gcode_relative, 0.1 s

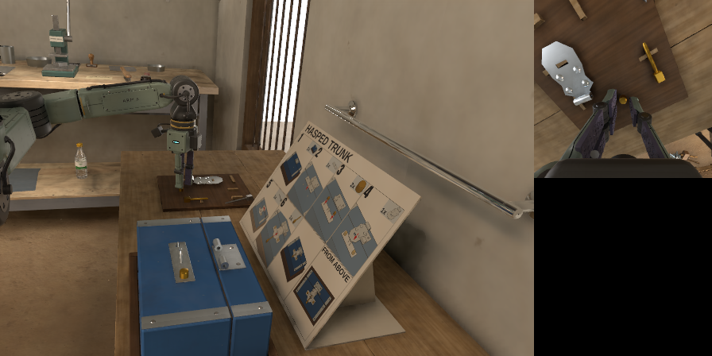R 595 411 843, 0 0 -100, -50 -87 0, 21. Base. Camera 463 -650 1298, 31 87 -38, 95 -30 10

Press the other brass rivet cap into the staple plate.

G91 G1 X-0.3 Y0.2 Z-3.7
